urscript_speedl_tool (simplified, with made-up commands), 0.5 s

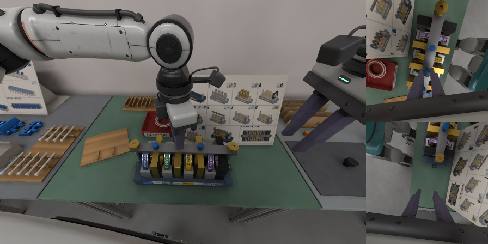R 269 240 175, 0 100 0, 3 0 100, 36. L -15 307 213, 0 100 0, 32 0 -95, 17. Base. Head 10 46. Camera 478, 0 72 70, 100 0 0

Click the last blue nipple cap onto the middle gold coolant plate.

right: speedl(in_tool([0.000, 0.000, 0.000, 0.00, 0.00, 0.00]), a=5)
right: rq_move(184)
left: speedl(in_tool([-0.001, 0.000, 0.049, 0.00, 0.00, 0.00]), a=5)
left: rq_move(254)
set_base([0.000, 0.000, 0.000])
set_head([0.00, 0.00])
